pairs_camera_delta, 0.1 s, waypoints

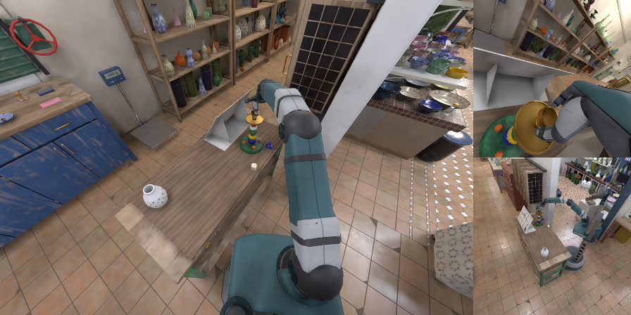R 105 -260 909, 0 62 79, -9 -78 62, 28, tips 17 17 125, 14 76 126, 6 44 70. Base. Head 7 52. Camera 847, 0 -62 -79

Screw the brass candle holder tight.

position x=+0 y=+0 z=-1 rotation rx=-0.2 ry=+0.0 rz=+0.1 grip=-6 thumb thumb_x=-22 thumb_y=+5 thumb_z=+0 index index_x=+20 index_y=-6 index_z=+0 middle middle_x=+0 middle_y=+0 middle_z=-1 | base forward=+0 left=+0 turn_left=+0.0 | head pan=-0.5 tilt=+0.0
